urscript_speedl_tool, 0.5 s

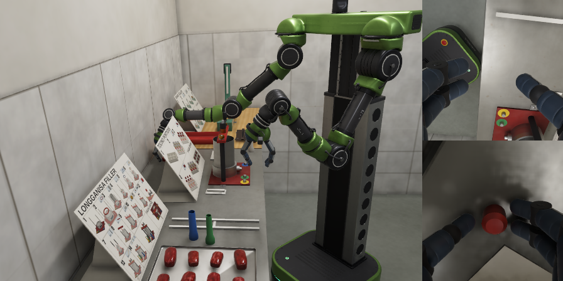R -299 750 1735, 0 100 0, 78 0 63, 34, tips 0 -26 146, 12 25 147, -12 25 147. L 148 533 1156, 2 100 2, -99 2 10, 46, tips 0 32 145, 12 -31 147, -12 -31 147. Base. Camera 1567, -2 36 93, 100 5 0

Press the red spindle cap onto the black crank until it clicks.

speedl(in_tool([0.000, 0.000, 0.000, 0.00, 0.00, 0.00]), a=5) # right
rq_move(223) # right
set_thumb([0.000, 0.020, 0.000]) # right
set_index([0.000, -0.019, 0.000]) # right
set_middle([0.000, -0.019, 0.000]) # right
speedl(in_tool([0.000, 0.000, 0.000, 0.00, 0.00, 0.00]), a=5) # left
rq_move(161) # left
set_thumb([0.000, 0.000, 0.000]) # left
set_index([0.000, 0.000, 0.000]) # left
set_middle([0.000, 0.000, 0.000]) # left
set_base([0.000, 0.000, 0.000])
